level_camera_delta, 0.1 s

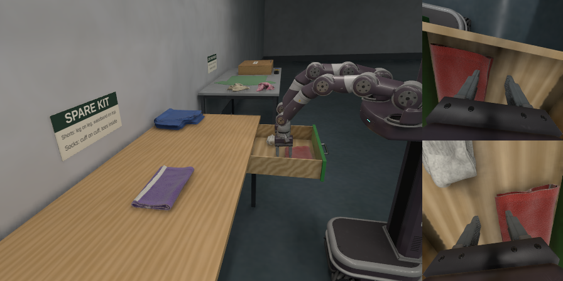R 424 673 1564, 6 100 -2, 97 -6 -24, 56. L 376 668 1348, 7 100 -1, -97 7 24, 56. Base. Camera 1401, -2 38 93, 100 5 0

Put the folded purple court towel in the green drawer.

R498487501500500502500 L499488500501500502500 B500500500
